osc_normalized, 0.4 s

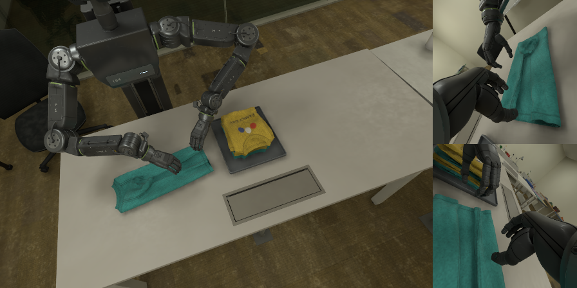R 484 46 97, 8 12 -99, 49 86 14, 41, tips 13 12 105, 18 66 105, 4 66 105, -10 66 102, -23 68 92. L 412 176 95, 15 -15 -98, -65 73 -21, 41, tips 13 -12 104, 18 -66 105, 3 -66 105, -11 -66 102, -23 -68 92. Base. Camera 1035 147 997, -54 10 -83, 31 94 -10

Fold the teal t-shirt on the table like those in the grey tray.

[0.052, 0.268, -0.036, -0.060, 0.036, 0.178, -0.02, 0.000, 0.000, 0.000, 0.000, 0.000, 0.000, 0.000, 0.000, 0.000, 0.000, 0.000, 0.000, 0.000, 0.000, 0.000, -0.070, 0.005, -0.023, 0.095, 0.062, -0.200, -0.03, 0.000, 0.000, 0.000, 0.000, 0.000, 0.000, 0.000, 0.000, 0.000, 0.000, 0.000, 0.000, 0.000, 0.000, 0.000, 0.000, 0.000, 0.000]
